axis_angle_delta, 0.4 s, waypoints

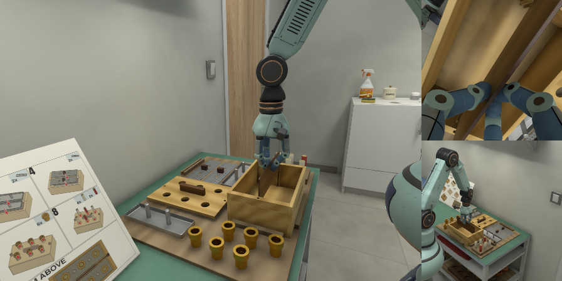R 351 179 133, -1 0 -100, 96 29 -1, 0, tips 0 -9 147, 5 5 146, -5 5 146. Base. Camera 42 701 399, 68 -66 -30, -71 -71 -5

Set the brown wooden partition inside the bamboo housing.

position: 0.0 0.0 -5.9; gripper: 3.8; thumb: 0.0 3.0 -2.1; index: -3.1 -2.0 -3.1; middle: 3.1 -1.9 -3.1
base: 0.0 0.0 0.0
